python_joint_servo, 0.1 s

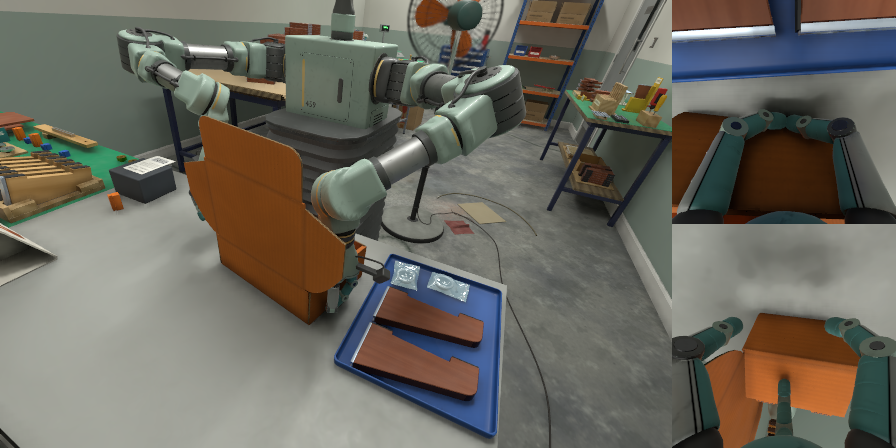R joints 95 27 -102 113 -121 67 107, 481 -3 99, 21 36 -91, -81 58 4, 104, tips 0 -59 146, 51 30 146, -54 32 146. L joints 101 41 -127 92 -102 70 57, 526 285 9, 2 0 -100, 86 51 1, 6, tips 0 11 141, 9 0 141, -10 -8 139. Torso joints 259. Base. Camera 917 475 476, -75 -37 -55, -49 87 8
right.servo_j([1.653, 0.473, -1.781, 1.968, -2.110, 1.176, 1.876])
right.gripper.move(0.104)
right.move_thumb(0.000, -0.059, 0.146)
right.move_index(0.051, 0.030, 0.146)
right.move_middle(-0.054, 0.032, 0.146)
left.servo_j([1.756, 0.718, -2.215, 1.597, -1.775, 1.219, 0.998])
left.gripper.move(0.006)
left.move_thumb(0.000, 0.011, 0.141)
left.move_index(0.009, 0.000, 0.141)
left.move_middle(-0.010, -0.008, 0.139)
torso.move(0.259)
base.move(0.000, 0.000, 0.000)

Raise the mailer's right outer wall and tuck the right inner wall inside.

right.servo_j([1.644, 0.460, -1.786, 1.953, -2.117, 1.148, 1.891])
right.gripper.move(0.057)
right.move_thumb(0.000, -0.040, 0.146)
right.move_index(0.029, 0.017, 0.145)
right.move_middle(-0.027, 0.016, 0.145)
left.servo_j([1.724, 0.709, -2.219, 1.578, -1.771, 1.206, 0.993])
left.gripper.move(0.000)
left.move_thumb(0.000, 0.009, 0.142)
left.move_index(0.001, -0.001, 0.139)
left.move_middle(-0.005, -0.003, 0.139)
torso.move(0.257)
